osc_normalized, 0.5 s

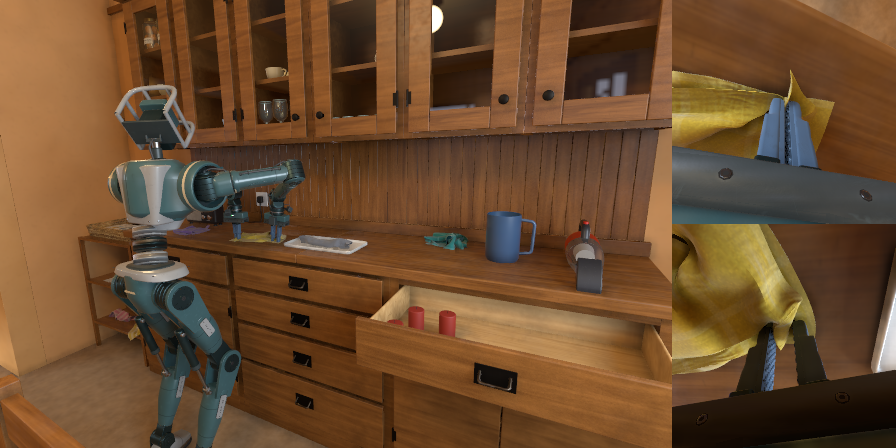R 458 -182 200, -1 12 -99, 14 -98 -12, 18. L 406 10 206, 0 -1 -100, -16 99 -1, 2. Base. Camera -845 -1265 599, 85 49 -20, 50 -87 -3

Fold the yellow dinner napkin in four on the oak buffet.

[0.000, 0.000, 0.000, 0.000, 0.000, 0.000, 0.67, -0.007, 0.066, 0.000, 0.000, 0.000, 0.000, 1.00, 0.000, 0.000, 0.000]
